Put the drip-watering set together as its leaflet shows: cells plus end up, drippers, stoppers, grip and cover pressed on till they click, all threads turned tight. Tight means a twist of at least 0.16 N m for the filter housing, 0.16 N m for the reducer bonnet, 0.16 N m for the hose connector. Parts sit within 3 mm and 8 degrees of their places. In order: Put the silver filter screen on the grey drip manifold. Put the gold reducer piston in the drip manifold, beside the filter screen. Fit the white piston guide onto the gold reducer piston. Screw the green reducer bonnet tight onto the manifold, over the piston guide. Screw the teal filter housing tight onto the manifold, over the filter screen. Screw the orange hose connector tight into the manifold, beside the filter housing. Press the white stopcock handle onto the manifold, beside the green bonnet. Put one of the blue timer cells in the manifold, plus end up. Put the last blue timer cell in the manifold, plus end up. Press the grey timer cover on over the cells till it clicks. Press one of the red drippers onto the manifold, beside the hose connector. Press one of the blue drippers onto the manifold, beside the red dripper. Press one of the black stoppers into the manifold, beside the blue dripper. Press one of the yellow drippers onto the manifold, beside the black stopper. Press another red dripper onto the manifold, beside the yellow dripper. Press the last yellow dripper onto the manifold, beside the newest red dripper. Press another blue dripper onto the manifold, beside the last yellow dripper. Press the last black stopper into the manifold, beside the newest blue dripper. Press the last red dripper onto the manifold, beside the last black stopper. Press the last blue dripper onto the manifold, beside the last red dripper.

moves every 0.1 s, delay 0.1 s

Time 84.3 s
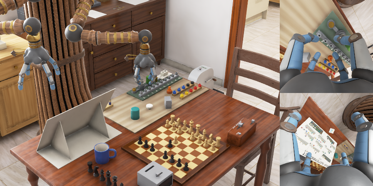C529 R368736705500600500570500571195t500390679i609500679m500609679r391500679e270677738 L501791802499600500424499565074t500547679i546500679m500454679r453500679e399716814

L487499450500476499500e495481490
L487499451500476500500
L488498450499476500500
L488499450499476500500
L488499450499476500500
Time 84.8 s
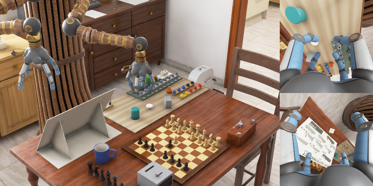C529 R368736705500600500570500571195t500390679i609500679m500609679r391500679e270677738 L494791774500600501403499524074t500547679i547500679m500454679r453500679e397705808

L488499450499476499500e507481489
L488499451499476499500e510482489
L488504453499477500500e513488491
L490510459499479500500e516495493
L493516474499484500500e514502497
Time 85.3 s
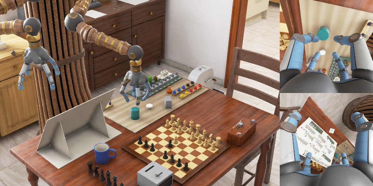C529 R368737705500600500570500571195t500390679i609500679m500609679r391500679e270677738 L488792746500600501402500480074t500547679i547500679m500454679r453500679e403695801

L497517489498489500500e509506501
L498512499e505505501
hold
hold
hold
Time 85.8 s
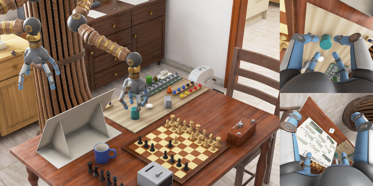C529 R368736705500600500570500571195t500390679i609500679m500609679r391500679e270677738 L486798741500600500406500467074t500547679i547500679m500454679r453500679e407696801

L500500501500500500500
hold
L501499502
hold
hold
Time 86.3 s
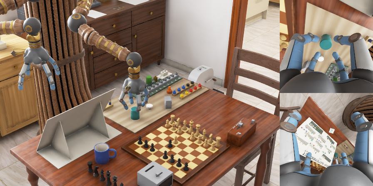C529 R368737705500600500570500571195t500390679i609500679m500609679r391500679e270677738 L487798741500600500406500467074t500547679i547500679m500454679r453500679e407696801

hold
L501506502t500494499i495500500m500505500r505500500
L502513502
L502516502t500494500m500505500
L501514501t500496500i495500500m500505500r505500500
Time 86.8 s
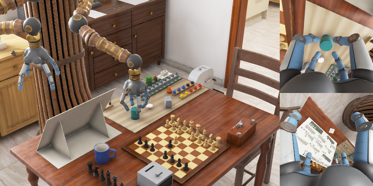C529 R368736705500600500570500571195t500390679i609500679m500609679r391500679e270677738 L487802741500600500406500467065t500542679i543500679m500457679r457500679e408698801

L500509501t500496500i495500500m500505500r505500500
L499504502t500495500i495500500m500505500
Lt500495500i495500500m500505500r505500500
Lt500496500i495500500m500505500r505500500
L500499501t500495500i495500500m500505500r505500500
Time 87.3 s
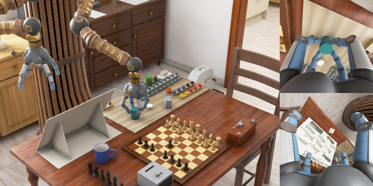C529 R368736705500600500570500571195t500390679i609500679m500609679r391500679e270677738 L487806741500600500406500467051t500535679i536500679m500464679r463500679e409701802

Lt500495500i495500500m500505500r505500500
Lt500495500i499500500m500505500r505500500
Lt500501500m500505500r500499500
Lt500491496i487500494m500512494r512500494
Lt500482491i473500487m500524487r525500487
Lt500474486i464500479m500533479r534500480
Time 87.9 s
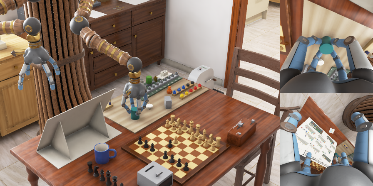C529 R368736705500600500570500571195t500390679i609500679m500609679r391500679e270677738 L487806741500600500406500467044t500533679i533500679m500469679r467500679e409701802

L500499501i466500481m500532481r533500482
Lt500476487i467501481
hold
Lm501531481r532501482
L500498501
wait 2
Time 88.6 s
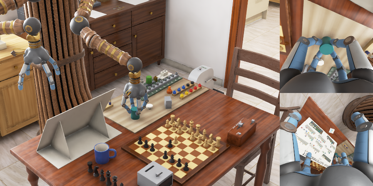C529 R368736705500600500570500571195t500390679i609500679m500609679r391500679e270677738 L487806741500600500406500467041t500531678i531500678m499470678r469500678e409701802

hold
L500487502500495500500
L500474504500489500500
L501462511500477500500e486477494
L502457521500466500500e483472493
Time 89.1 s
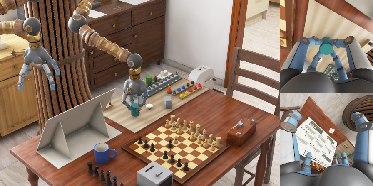C529 R368737705500600500570500571195t500390679i609500679m500609679r391500679e270677738 L487798742500600500411500455041t500531678i531500678m499471678r469500678e407698801

L503462533500461500500e481474496
L505470542501460500500e483479498
L506479549501460500500e486484499
L507486552501459501500i467502482m502531482r532502482e489488500
L506491553501459501500e494489499
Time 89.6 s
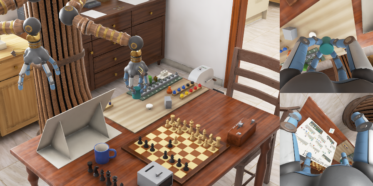C529 R368736705500600500570500571195t500390679i609500679m500609679r391500679e270677738 L490782762500600498464498407041t500531678i531500678m499471678r469500678e396685800

L506495554502460501500e495490499
L506498554502460500500e499491498
L507500554501459500500e502491497
L507500554501459500500
L506500554501460501500
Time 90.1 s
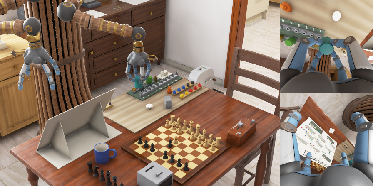C529 R368736705500600500570500571195t500390679i609500679m500609679r391500679e270677738 L493780791500600499539499408041t500531679i531500678m500471678r469500678e394679799

L506500554501460501500
L507500553501461500500
L506501549501464500500
L504505542501469501500
L503515526501480500500
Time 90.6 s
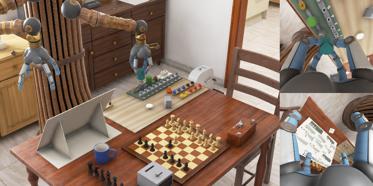C529 R368736705500600500570500571195t500390679i609500679m500609679r391500679e270677738 L496781818500600499590499457041t500531679i532500678m500471678r469500678e401675796

L501525511501491500500
L500528503
L500524501
L500514501
hold
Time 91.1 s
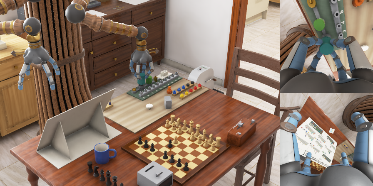C529 R368737705500600500570500571195t500390679i609500679m500609679r391500679e270677738 L497793822500600500595500469041t500531679i532500678m500471678r469500678e406681796

Lt500476486r532503482
hold
hold
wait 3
L500500501
L500502501500499499500
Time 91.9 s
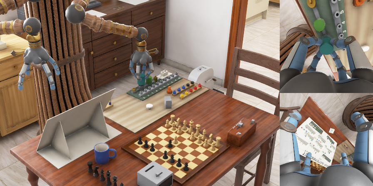C529 R368736705500600500570500571195t500390679i609500679m500609679r391500679e270677738 L497794822500600500595500469041t500531678i531500678m500471678r469500678e406681796

L500504501500499498500
L500505501500500498500
L500504501
L500504501
L500504502
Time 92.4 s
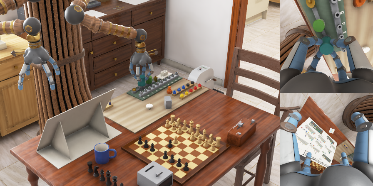C529 R368736705500600500570500571195t500390679i609500679m500609679r391500679e270677738 L497796822502600500595498470041t500531678i531500678m500471678r469500678e404683797

L500503502
L500503501
L500503501
L500499501
hold
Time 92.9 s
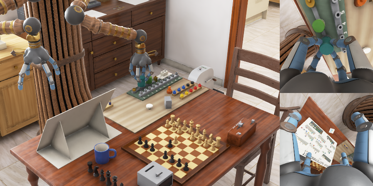C529 R368736705500600500570500571195t500390679i609500679m500609679r391500679e270677738 L497797822502600500595498470041t500531678i532500678m500471678r469500678e405684797

Li467503482m503530483r531504483
hold
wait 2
L500500501499505499500
L500500501499511499500
L501499502500521500500
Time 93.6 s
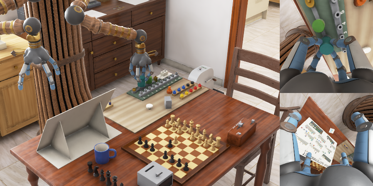C529 R368736705500600500570500571195t500390679i609500679m500609679r391500679e270677738 L497797822502600500594498467041t500531678i532500678m500471678r469500678e404684797

L501500502500532500500
L501500502500542500500
L501500501499549499500
L501500501499553499500e485541524
L501500501499555500500
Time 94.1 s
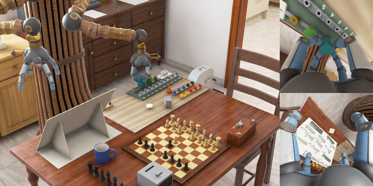C529 R368736705500600500570500571195t500390679i609500679m500609679r391500679e270677738 L497797822502600499555498417041t500531678i532500678m500471678r469500678e398697804

L501500501499556500500
L501500501499556500500
L501500501499556500500
L501500501499557500500e500544536
L501500500499558500500
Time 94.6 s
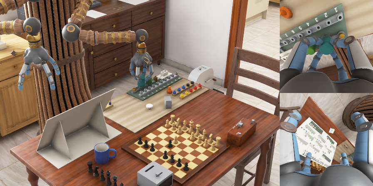C529 R368736705500600500570500571195t500390679i609500679m500609679r391500679e270677738 L497797822500600498455498411041t500531678i532500678m500471678r469501678e394720819

L500500500499558500500
L500500500499558500500
L500500500499558501500
L500499500500558501500
L500499501500558500500e522536549
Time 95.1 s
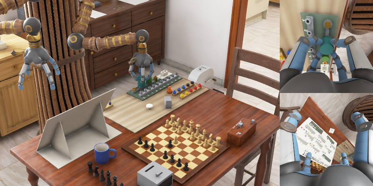C529 R368736705500600500570500571195t500390679i609500679m500609679r391500679e270677738 L497797822498600499400498500041t500531678i531500678m500471678r469501678e398742842

L500500501499558500500
L499500501499558501500
L499499501500556501500e529522542
L500499501500552501500e520512526
L499499501499549501500e509505511
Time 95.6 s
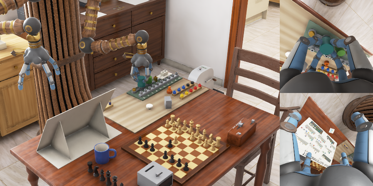C529 R368736705500600500570500571195t500390679i609500679m500609679r391500679e270677738 L497798822499600502454498589041t500531678i531500678m500471678r469501678e411759868

L499499502499549500500e504503506
L499499502500549500500e503503506
L500499502500543500500e504502505
L500499502500535500500e503501505
L500499502500525500500e500499500
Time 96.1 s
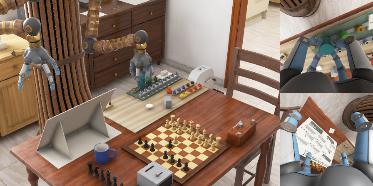C529 R368736705500600500570500571195t500390679i609500679m500609679r391500679e270677738 L497798822500600502542498591041t500531678i531500678m500471678r469501678e414761873

L500499502500515500500e496497494
L500499501500507500500
hold
hold
L500499502499499500500t500486493i481502491m502517492r518503492e495497492
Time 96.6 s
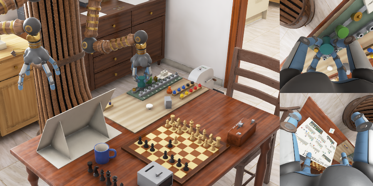C529 R368736705500600500570500571195t500390679i609500679m500609679r391500679e270677738 L497798822501600502565498576041t500531678i532500678m500471678r469501678e413761873

L501499503498499501500t500499499i498500499m500502499r502500499e491495488
L501499502498498501500t500501500i501500500m500499500r499500500e491495487
L500499502499497500500t500502500i501500500m500499500r499500500e491494487
L500500502500495500500t500502500i501500500m500499500r498501500e487491481
L500500502500490500500t500502500i502500500m500499500r498501500e484487474
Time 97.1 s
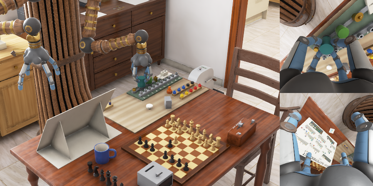C529 R368737705500600500570500571195t500390679i609500679m500609679r391500679e270677738 L497797822500600499562501578045t500533679i534500679m500468679r467500678e409759868

L500500501500478500500t500504500i505500500m500494499r495501500
L500499501501467499500t500504500m499493499
L500499501501456499500i503500500r497499500e480474461
L500499501500448500500m500497501
L499500501500445500500m500500501
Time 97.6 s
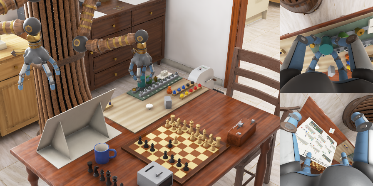C529 R368736705500600500570500571195t500390679i609500679m500609679r391500679e270677738 L497798822500600499518501598057t500538678i538500679m500462678r462501679e400749851

L499500501501444500500
L499499501501444500500
L500499501501445500500
L500499501501445500500e496458460
L500500501501445500500e499461466
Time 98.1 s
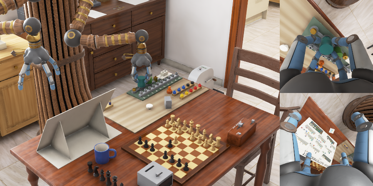C529 R368737705500600500570500571195t500390679i609500679m500609679r391500679e270677738 L497798822499600499423500564057t500538678i538500679m500461679r462500679e394729827

L500499500501451499500e500472477
L500499501501458499500
L499499502500458500500
L499499501500452500500
L500499501500447500500
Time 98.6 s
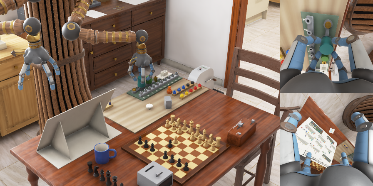C529 R368736705500600500570500571195t500390679i609500679m500609679r391500679e270677738 L497798822500600499402500478057t500538678i538500679m500461679r462500679e395712812

L500499501501445500500
L500500501501445500500
L500499501500446500500
L500499501500447500500
L500499501501447500500
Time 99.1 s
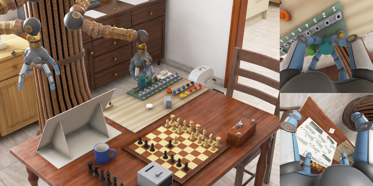C529 R368737705500600500570500571195t500390679i609500679m500609679r391500679e270677738 L497798822500600499468499405057t500538678i538500679m500461679r462500679e403691800

L499499501501447500500
L500499501500448500500
L500499501500448500500
L500499501500447500500
L500499501501448500500
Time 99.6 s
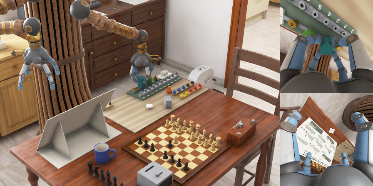C529 R368737705500600500570500571195t500390679i609500679m500609679r391500679e270677738 L497798822500600499563499422057t500538678i538500679m500461679r462500679e415673792

L500499502501454500500
L500499501500463500500
L499500501500474500500
L499500501500484500500
L500499502500492500500
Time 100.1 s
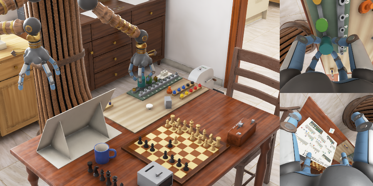C529 R368736705500600500570500571195t500390679i609500679m500609679r391500679e270677738 L497798822500600499599500489057t500538678i538500679m500461679r462500679e425660790

hold
hold
L500500501
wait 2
L500501501
hold
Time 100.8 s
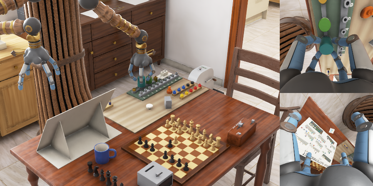C529 R368736705500600500570500571195t500390679i609500679m500609679r391500679e270677738 L497798822500600500600500496057t500538678i538500679m500461679r462500679e426659790

hold
hold
L500499501500501500500t500496500i495500500m500505500r504500500
L500499501500502500500
L500499501500504500500t500496500i495500500m500505500r504500500
L500499502500505500500t500496500i495500500m500505500r504500500
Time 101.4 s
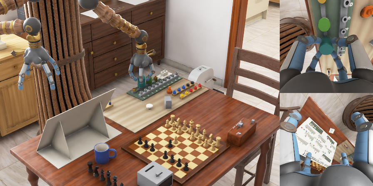C529 R368736705500600500570500571195t500390679i609500679m500609679r391500679e270677738 L497798822500600500600500495051t500536678i536500679m500464679r464500679e426659790

L500499502500507500500t500496500i495500500m500505500r504500500
L500500502500511500500t500501500i494500499m500501499r504500500
L500500501500521500500i500500499m501500499r505500500
L500500501500531500500t500494498i492500496m501510496r507500497
L500500501499542500500t500485494i478501489m501523490r520500490
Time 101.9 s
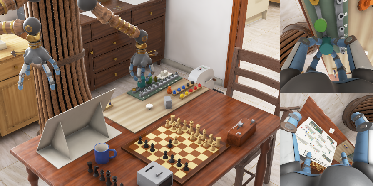C529 R368736705500600500570500571195t500390679i609500679m500609679r391500679e270677738 L497798822500600500596500474048t500534679i532499680m499466679r468500679e423662790

L500500502499549500500t500477489i466501482m500534482r530500482
L500500501500552500500t500477488i464501480m500535480r533499481
L500500501500553500500r532498481
L500499501499553500500i466502480e480530511
L500499501499553500500
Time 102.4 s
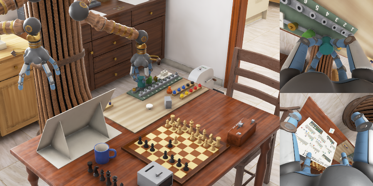C529 R368736705500600500570500571195t500390679i609500679m500609679r391500679e270677738 L497798822500600500539501408042t500531678i530498678m499470678r470502678e410678794

L500499501499554500500m501534480
L500499501499555500500
L500499501500555500500
L500499501500555500500
L500499501499555500500
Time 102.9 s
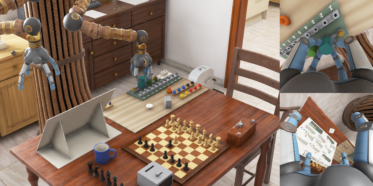C529 R368736705500600500570500571195t500390679i609500679m500609679r391500679e270677738 L497798822500600500441500419041t500531678i530498678m499469678r470501678e399698803

L500499501499555500500i466503480m502534480r532497481
L500499501499555500500
L500499501500556500500
L500499501500556500500
L500499501500555501500e501536532
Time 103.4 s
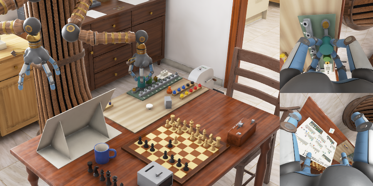C529 R368736705500600500570500571195t500390679i609500679m500609679r391500679e270677738 L497798822500600500401500512041t500531678i530498678m499470678r470501678e393720819

L500499501499555501500i466504480r532496481
L500499501499555500500
L500499501499555500500
L500499501500556500500
L500499501500556500500
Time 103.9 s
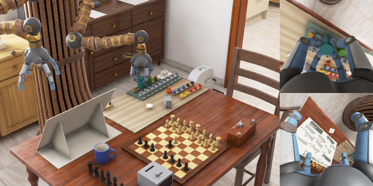C529 R368736705500600500570500571195t500390679i609500679m500609679r391500679e270677738 L497798822500600500461500592041t500531678i530499678m499470678r470501678e395741840

L500499501499555500500e520530542
L500499502499548501500e513516524
L500499502499538501500e502501501
L500499501500527500500e495493488
L500499501500517500500r531495482e494492487
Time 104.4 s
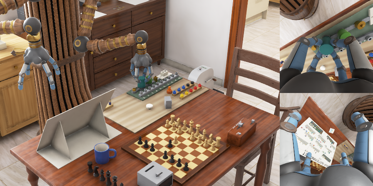C529 R368736705500600500570500571195t500390679i609500679m500609679r391500679e270677738 L497798822500600500551500586041t500531678i531499678m500470678r470501678e402752856

L500499501500509500500e496494491
hold
hold
hold
hold
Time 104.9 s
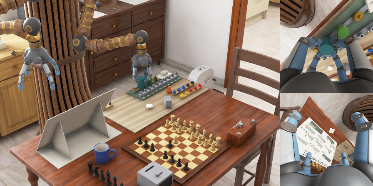C529 R368736705500600500570500571195t500390679i609500679m500609679r391500679e270677738 L497798822500600500565500576041t500531678i531499679m500470678r470501678e400750853

hold
hold
L500498502
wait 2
Lt500485492i476503488m500523488r521497489e497496494
L500498501499499500500t500496499i494501498m500506498r505499498e495493489
L500498501500498500500t500501500i501500500m500499500r499500500
L500498501500497500500t500501500i501500500m500499500r499500500
